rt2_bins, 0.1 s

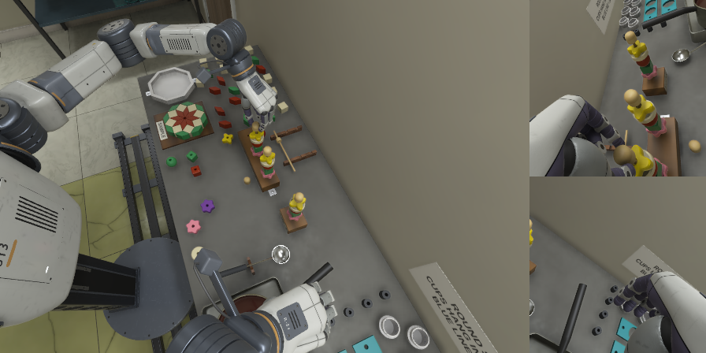R 575 -199 278, 0 0 -100, 98 20 0, 70, tips 15 5 124, 21 89 126, 4 90 126, -12 90 121, -28 92 108. L 588 254 198, -7 -5 -100, -67 74 1, 10, tips 15 -28 125, 15 -62 126, 6 -44 72, -10 -40 64, -22 -40 58. Camera 536 -194 773, 7 44 -89, 98 -18 -1

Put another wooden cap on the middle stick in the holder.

0 128 128 128 128 128 128 69 128 128 128 128 128 128 128 128 128 128 128 128 128 128 128 128 128 128 128 128 128 255 128 128 128 128 128 128 128 128 128 128 128 128 128 128 128
